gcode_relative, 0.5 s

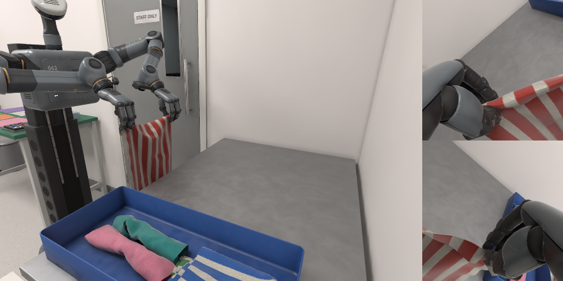R 540 -76 1045, 8 0 -100, 100 1 8, 0, tips 17 43 121, 24 56 125, 6 55 123, -13 51 121. L 542 159 1020, 8 0 -100, -100 -1 -8, 0, tips 17 -45 120, 25 -58 124, 6 -57 124, -13 -53 121. Base. Camera 1187 -625 1260, -46 83 -32, 87 48 0

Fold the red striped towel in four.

T1 G91 G1 X12.2 Y1.0 Z-81.4 A0.2 B4.8 C-0.1 S0.0
T2 G91 G1 X6.7 Y0.7 Z-81.0 A0.0 B5.0 C0.0 S0.0
